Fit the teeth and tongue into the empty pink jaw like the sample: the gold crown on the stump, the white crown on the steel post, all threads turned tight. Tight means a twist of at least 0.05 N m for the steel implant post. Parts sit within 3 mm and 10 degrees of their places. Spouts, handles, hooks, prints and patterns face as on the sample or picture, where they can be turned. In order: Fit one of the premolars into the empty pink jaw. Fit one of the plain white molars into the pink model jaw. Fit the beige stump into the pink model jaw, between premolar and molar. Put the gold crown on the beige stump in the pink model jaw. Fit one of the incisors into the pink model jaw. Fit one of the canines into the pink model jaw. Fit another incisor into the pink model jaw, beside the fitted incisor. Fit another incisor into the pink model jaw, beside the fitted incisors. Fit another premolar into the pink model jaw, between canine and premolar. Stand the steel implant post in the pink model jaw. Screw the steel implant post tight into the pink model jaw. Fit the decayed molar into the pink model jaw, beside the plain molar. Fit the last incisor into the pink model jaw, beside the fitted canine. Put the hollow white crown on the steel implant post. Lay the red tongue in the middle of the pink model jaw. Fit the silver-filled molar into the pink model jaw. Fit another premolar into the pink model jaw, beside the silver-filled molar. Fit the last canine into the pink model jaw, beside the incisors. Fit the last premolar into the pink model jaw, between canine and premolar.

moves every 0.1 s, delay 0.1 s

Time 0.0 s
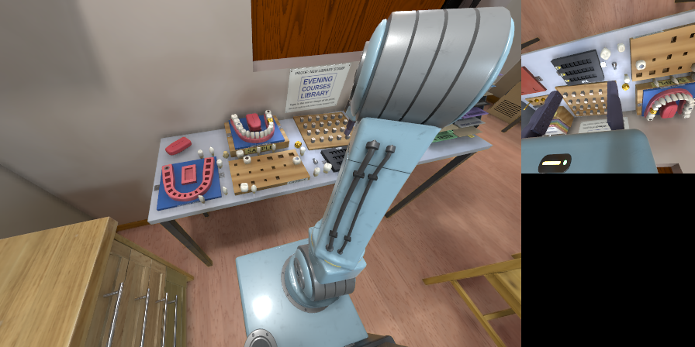C551 R575597372500600500403500476072e540522301 E486551

hold
R497506501
R494516502
R489529503
R486538504500500500460
R485544505500500500460
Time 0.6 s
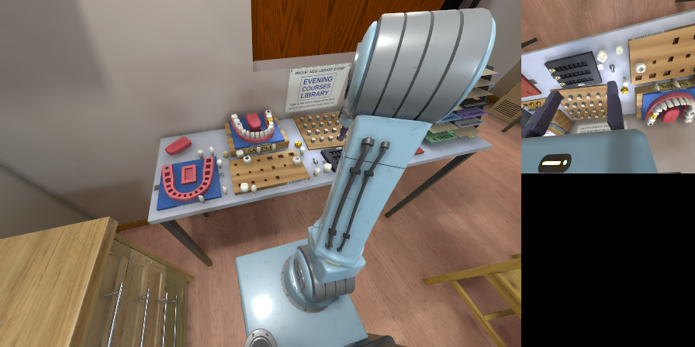C551 R572606373500600500403500476070e539523303 E486551

R485546505500500500465
R486544504
R486545504
R487543504
R489541503
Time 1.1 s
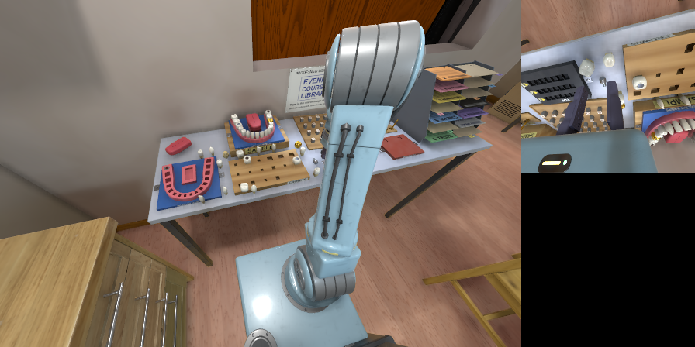C551 R564630375500600500403500476031e536527315 E486551

R491534502
R493527502
R496516501
hold
hold
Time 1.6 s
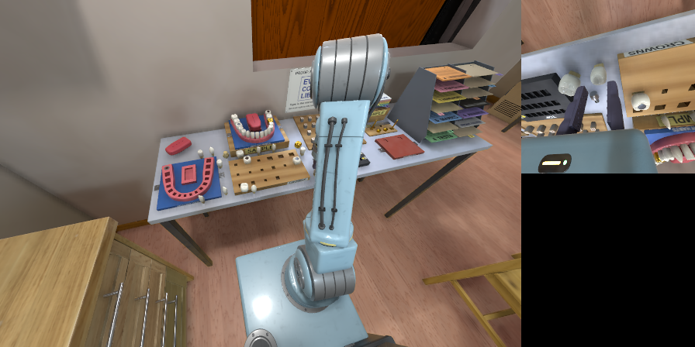C551 R560645376500600500403500476031e535533326 E486551

hold
hold
R500503500
R500506500
R501510500499501500500
R501512500
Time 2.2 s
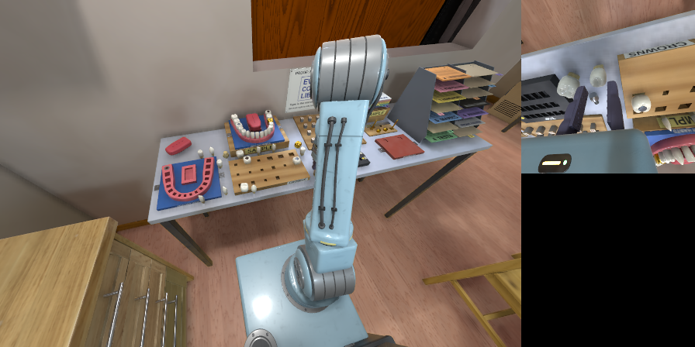C551 R560646376500600500403500476031e535533327 E486551

R500514500500500500500
R500513500
R501509500
R502505501
R501502500
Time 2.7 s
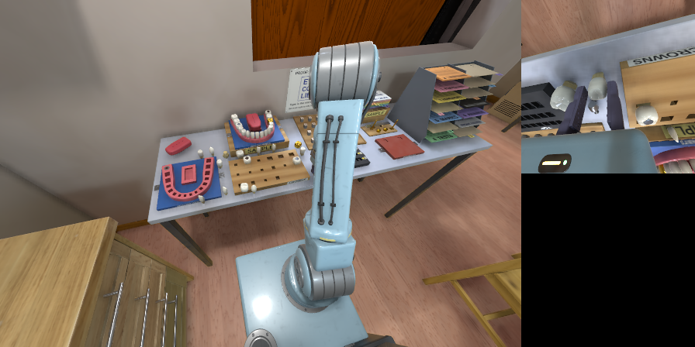C551 R561652376500600499403500476031e536536331 E486551

hold
hold
R500500500500500500487
hold
hold
hold
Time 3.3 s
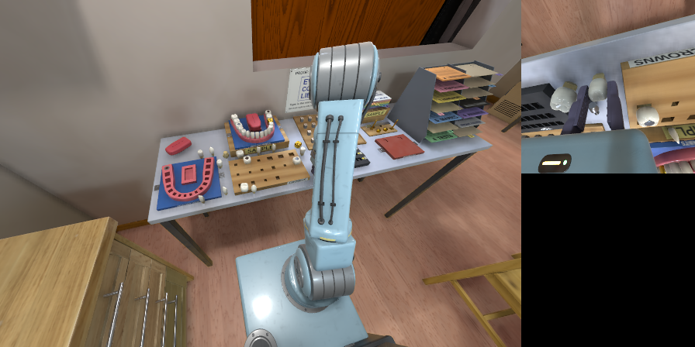C551 R561653376500600499403500476024e536537332 E486551

hold
R500500500500500500494
hold
hold
R495491499
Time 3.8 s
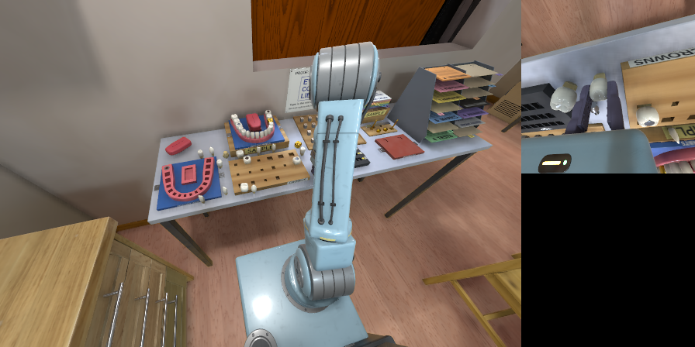C551 R561653376500600499403500476022e536537332 E486551

R488482499
R474477497500501500500
R461480496500502500500e476489478
R452485496500502500500
R448490495499502500500
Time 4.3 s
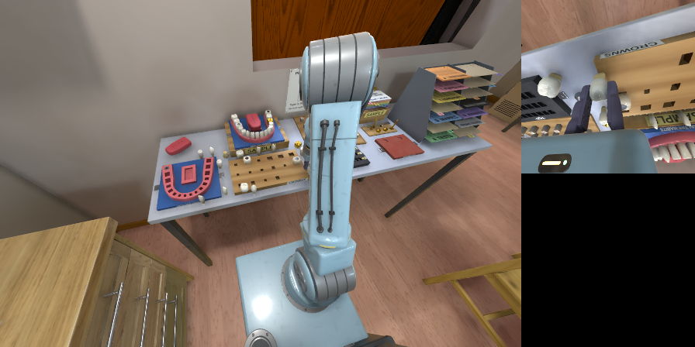C551 R547644375500600500402500478022e529532324 E486551

R449494495499502500500
R448495495500502500500
R447496495500502500500
R447496496
R448496496500502501500
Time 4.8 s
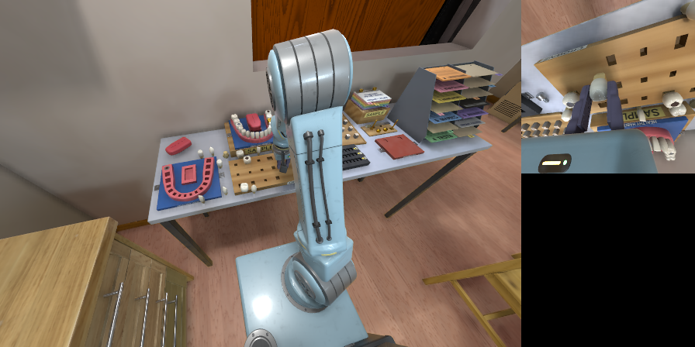C551 R519640372501600499402501482022e517530316 E486551

R447497495500502501500e476503490
R447498495500502500500
R446498496500502500500
R447498496500502500500
R447499495500502500500
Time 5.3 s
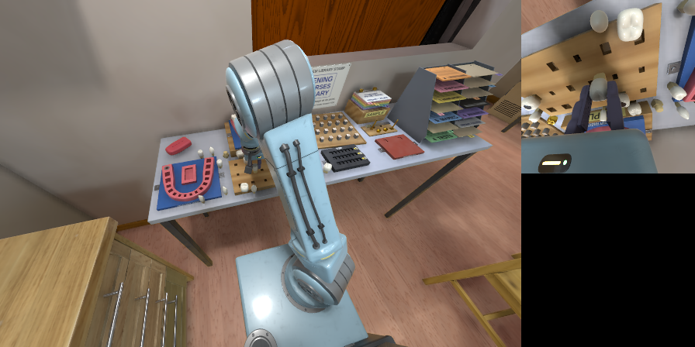C551 R490639370500600499401500486022e504532311 E486551

R446499495500502500500
R448500496500502500500
R447501496500502501500
R446502495500502501500
R450502496500502500500
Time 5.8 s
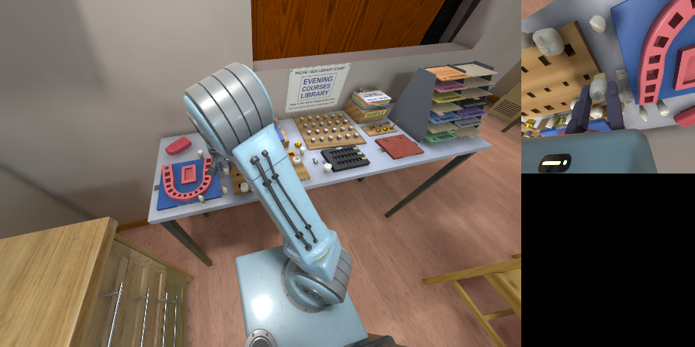C551 R461639367500600499401500490022e491537308 E486551

R455502497e474516496
R464503497500501500500
R474502497
R487501499500501501500
hold
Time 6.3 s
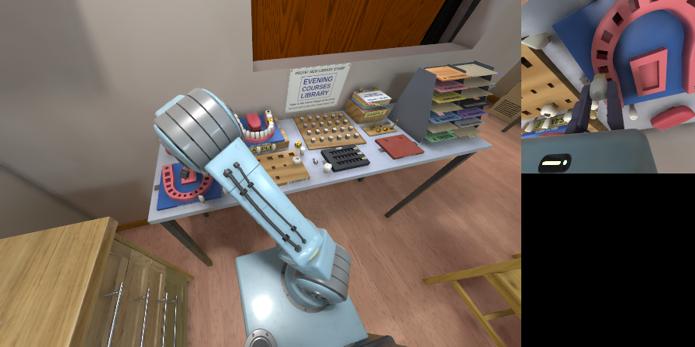C551 R441640365501600499400501492022e479545307 E486551

hold
R500500500
hold
R501502501
R502505501501500501500
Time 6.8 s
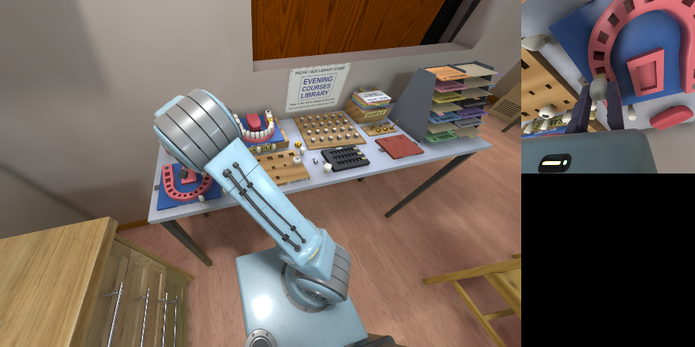C551 R441640366500600499400500492022e478545307 E486551

R502508501
R501510500
R500511500
R500512500
R500511500
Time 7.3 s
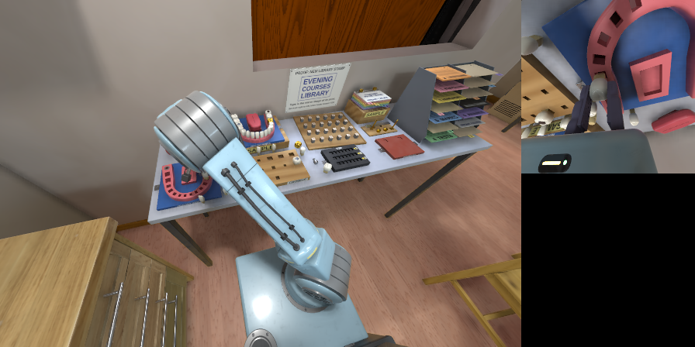C551 R441645366499600500400499492022e477546308 E486551

R500512500
R500512500
R500512500
hold
R500506500
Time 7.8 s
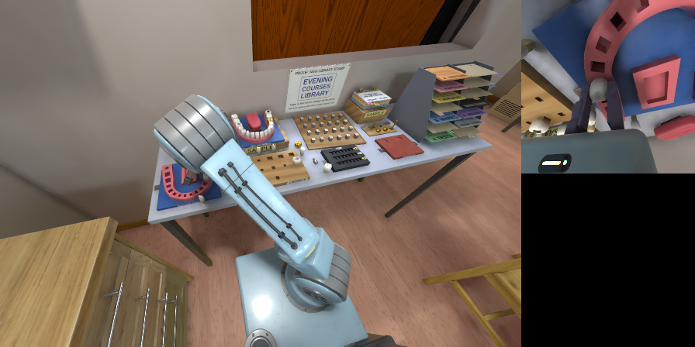C551 R441650366499600500400499492022e475549310 E486551

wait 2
R500504500
R500502500500500500510
R498501500500500500507
R497500500
hold
R499498500
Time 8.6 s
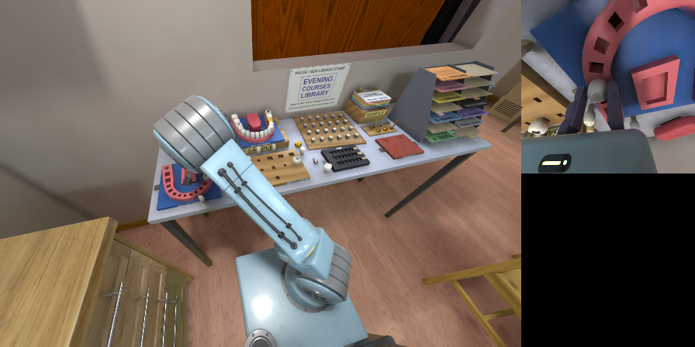C551 R441650366499600500400499493030e475549310 E486551

R500490500
R502481501
R507475507500498500500
R513476515500495500511
R523482527500492499500
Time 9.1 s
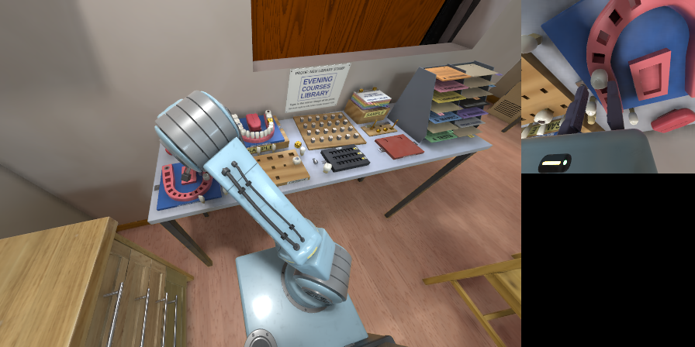C551 R442643367499600500400499491030e478546309 E486551

R531491535500490499500
R534498538500490500500
R535501539500489500500
R534503538500489500500
R533506538500489500500
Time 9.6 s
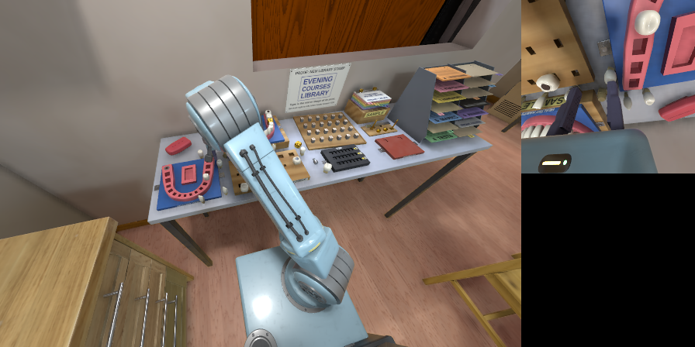C551 R457638385500600500403500474041e487545320 E486551

R530509534500490500500e509511525
R525512528500492499500e506512521
R515515517500495499500
R508514509
R502508503
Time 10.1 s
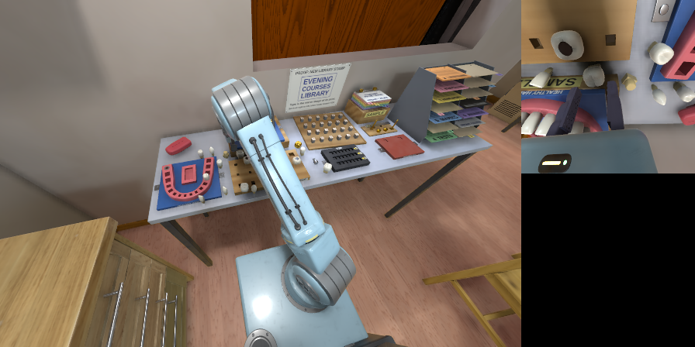C551 R472644400501600499409500459041e492551333 E486551

hold
hold
R500500500
R500501500
R500504500501500501500
R500508499
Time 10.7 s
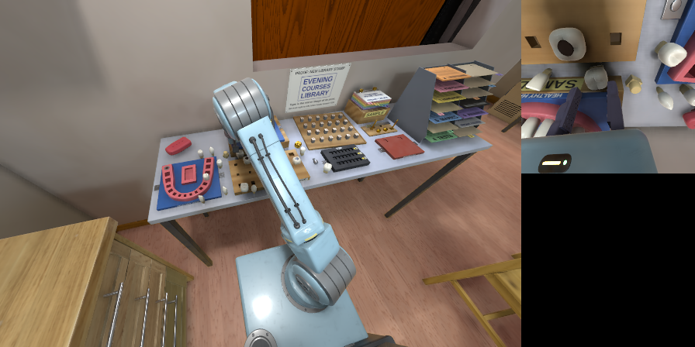C551 R472646401501600500409500458041e492552334 E486551

R500513499
R500517500
R501513501
R502507501
R502502501
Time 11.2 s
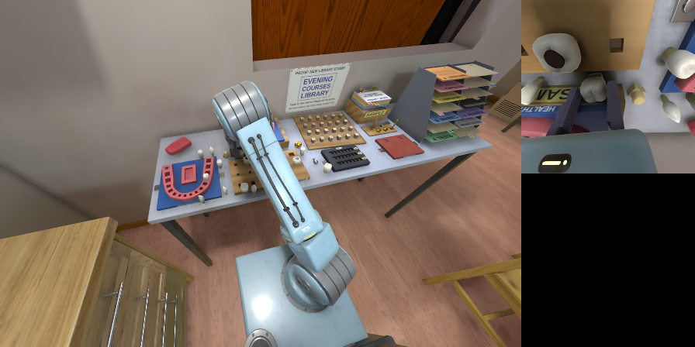C551 R472652401500600500409500458041e491554336 E486551

hold
R500500500
R500500500500500500488
hold
R500500500
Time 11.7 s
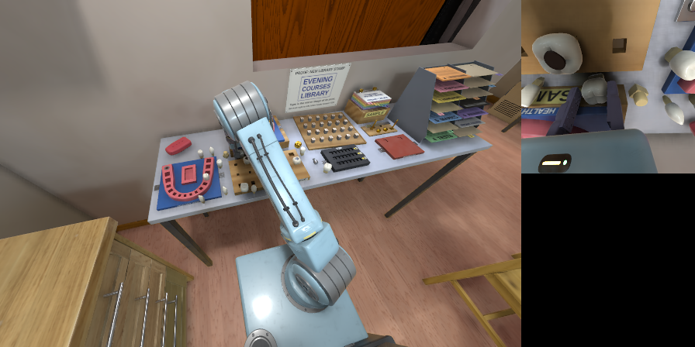C551 R473653402500600501409500458038e491555336 E486551

hold
hold
R500500500500500500494
hold
hold
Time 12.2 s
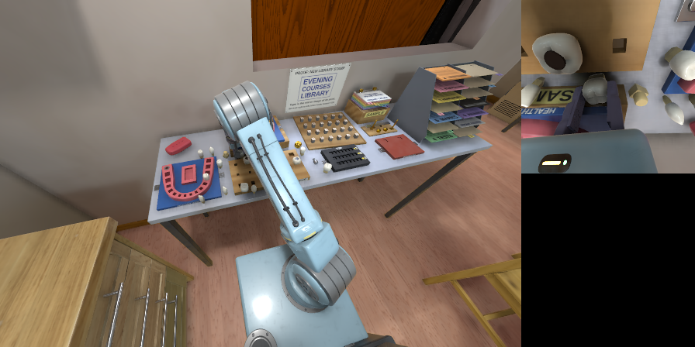C551 R473653401500600501409500458033e491555336 E486551

R500490500
R500479500
R500468499
R498462498500497500500
R491469492499489500500
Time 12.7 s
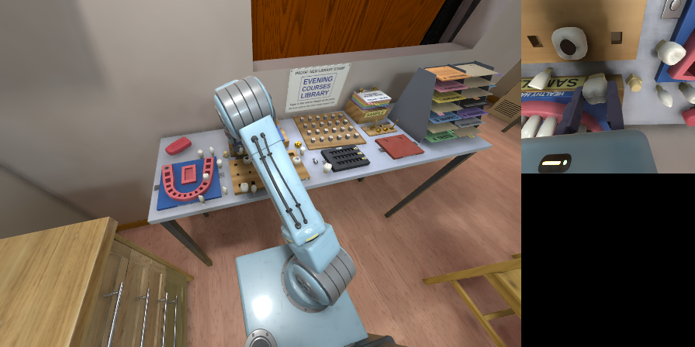C551 R473643401500600501409500458033e493551333 E486551

R482479486499480500500
R476490482500473500500
R473496479500468500500
R473500478500467500500
R473501478500467500500
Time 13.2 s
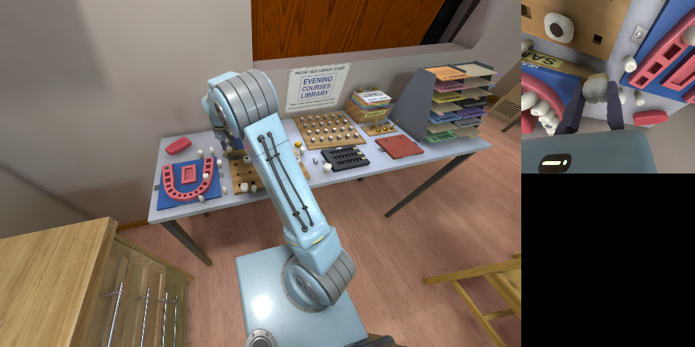C551 R462635393500600500437500422033e495546328 E486551

R474502480500468500500
R474505481500468500500
R476509482500470501500e492503497
R478511483500472501500
R482512487500478500500
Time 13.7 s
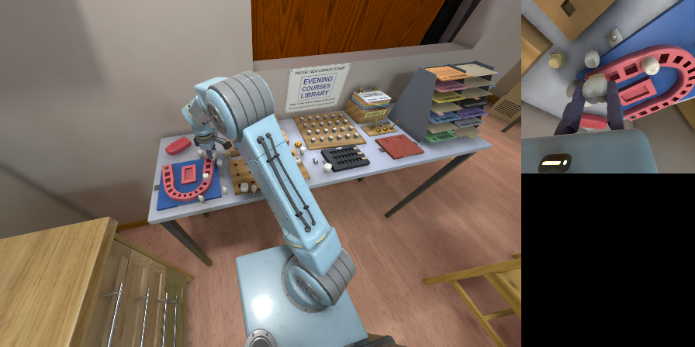C551 R448638382499600499490499400033e492545325 E486551

R487511491500484500500
R493506496500491500500
hold
R500500500
hold
hold
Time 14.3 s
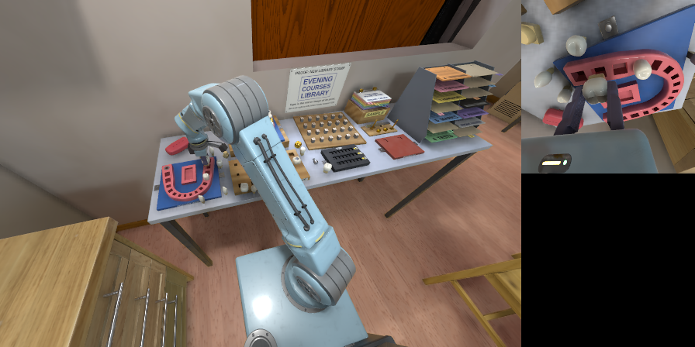C551 R443641379500600499511499401033e490547326 E486551

R500501500500501501500
R501503500
R501505500500501501500
R500507500
R500510500
R500511500
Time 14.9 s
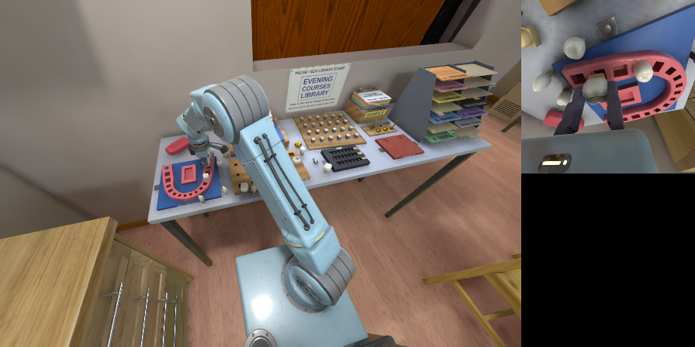C551 R443643379498600499510500400033e490548326 E486551

R500511500
R500511500
R500512500
R500514500
R500510500
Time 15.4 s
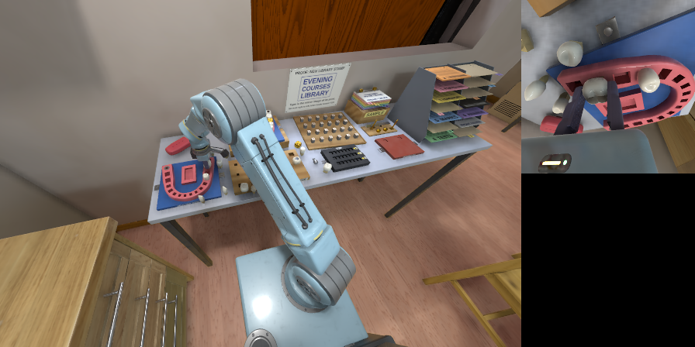C551 R443648379498600500510500400033e488550328 E486551

hold
hold
R501504500500500500500
R501502500500500500510
R501501498500500500507
R500500498
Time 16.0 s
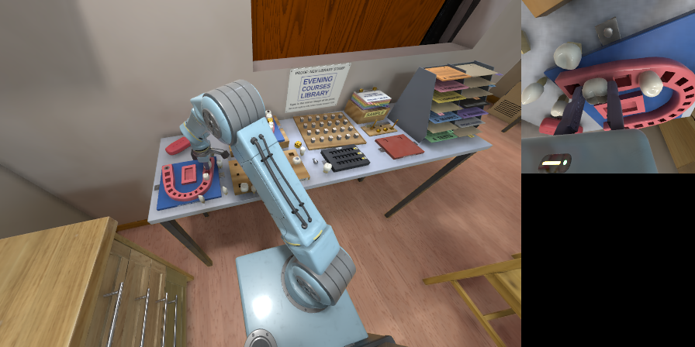C551 R443650379498600500510500400035e488550328 E486551

R500499498
R500498499
R500490500
R501480502500501500500
R507476511500505500500
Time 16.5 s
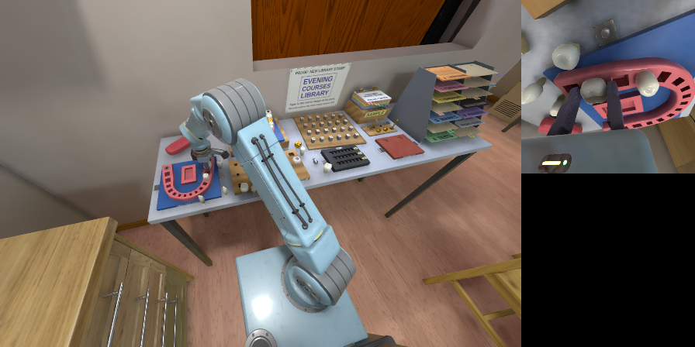C551 R443648378498600500510500400040e489549327 E486551

R514479522500510499486
R520489534499515499500
R523500540499518499500
R523510540499517499500
R520514535500515499500
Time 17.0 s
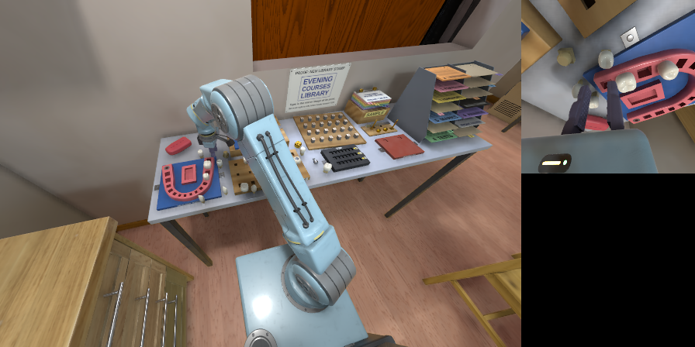C551 R451640391499600500489500401026e493550331 E486551

R513516523500510499500
R508515513500506500500
R503509505
hold
R500500500
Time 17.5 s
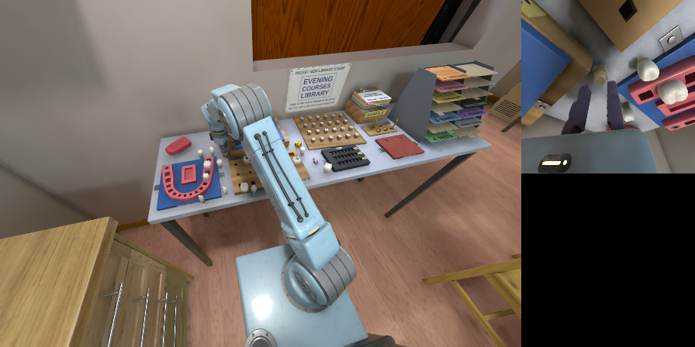C551 R458647403500600499472499404026e493557339 E486551

hold
R500501500
R499504500500500499500
R499507500500501499500
R499512500
R501515500
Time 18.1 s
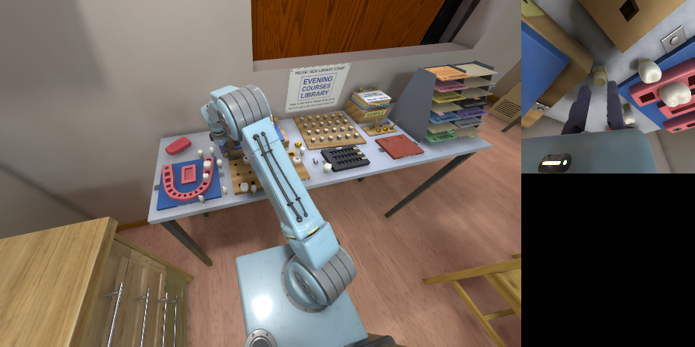C551 R458649403501600500472500404026e492558340 E486551

R500512501
R500505502
hold
hold
R500500500500500500488
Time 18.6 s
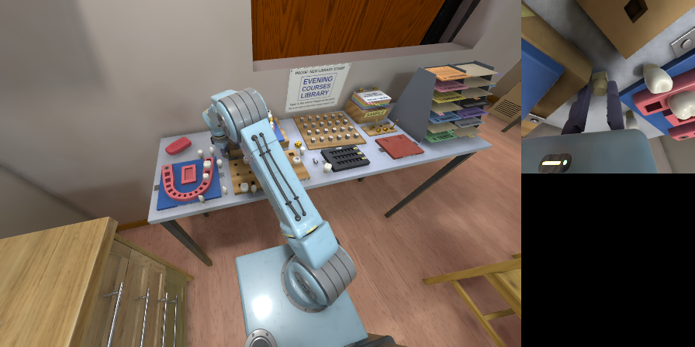C551 R458654403501600500472500404026e491560341 E486551

hold
hold
hold
hold
R500501500500500500493
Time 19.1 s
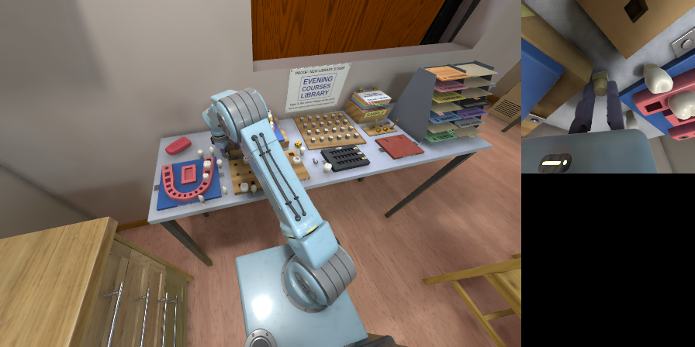C551 R458654403501600500472500404019e491560341 E486551

hold
R500501500500500500504
hold
hold
hold
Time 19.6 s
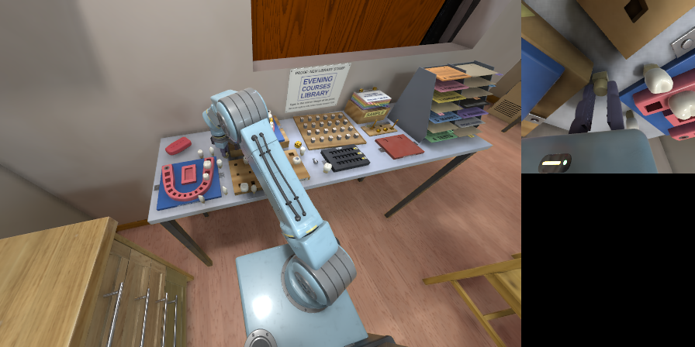C551 R458654403501600500472500404019e491560341 E486551

hold
R500491500
R500481499
R498471496500504500500
R495468492500509500500
R491474484500518500500
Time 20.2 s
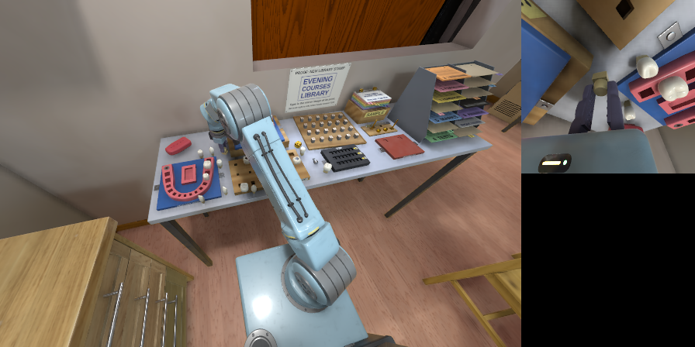C551 R457644402500600500468500405019e492556339 E486551

R487481477500525500500e488486475
R485486473500529500500
R484489472500531500500
R485492474500531500500
R484494473499531499500
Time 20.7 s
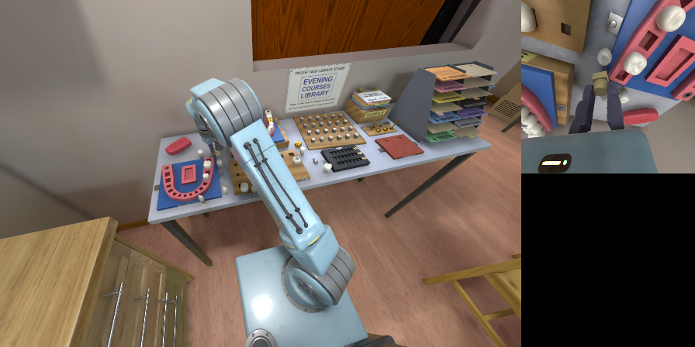C551 R450636389500600500426500433019e487549326 E486551

R484497473499531500500
R485503474500530500500
R487510478500526500500
R489516482500521500500
R494519489500514500500
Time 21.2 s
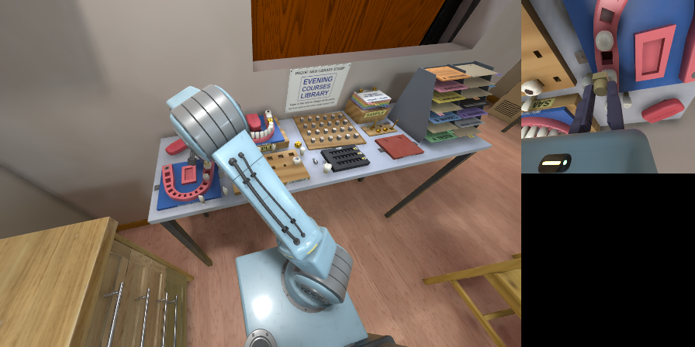C551 R442637376500600500402500480019e481547315 E486551

R497518494500507500500
R499511498
R500503500
hold
hold
R500501501
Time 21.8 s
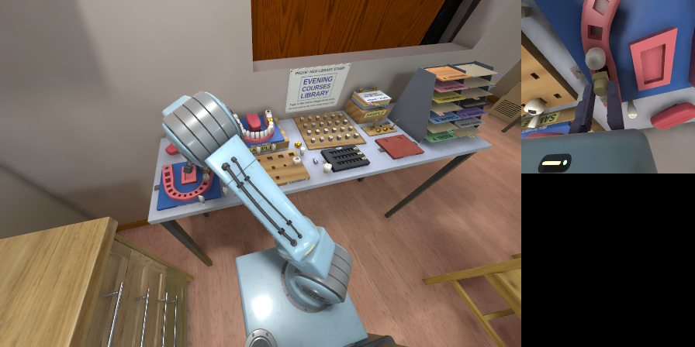C551 R441643374500600500401500489019e477549313 E486551

R499502501500501499500
R499503500
R499504500
R501507500
R500510500
